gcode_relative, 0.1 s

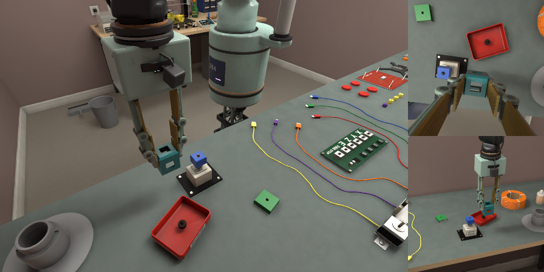R 605 434 160, 1 0 -100, 100 -2 1, 46. Camera 718 767 487, -42 -64 -64, -83 56 -1

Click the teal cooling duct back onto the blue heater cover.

G91 G1 X-19.4 Y0.2 Z1.7 A0.0 B0.0 C0.0 S36.2
